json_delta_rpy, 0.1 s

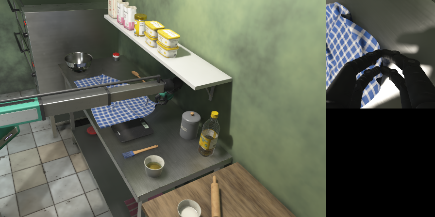R 751 810 64, -47 33 -82, 88 9 -47, 0, tips 18 -3 148, 18 7 148, -18 7 148, -18 -7 148. Camera 1059 -688 1039, -15 81 -56, 97 24 9

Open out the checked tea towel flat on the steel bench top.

{"arm": {"position": {"x": 0.9, "y": 0.0, "z": -0.5}, "rotation": {"roll": -0.2, "pitch": -0.2, "yaw": -0.1}}}
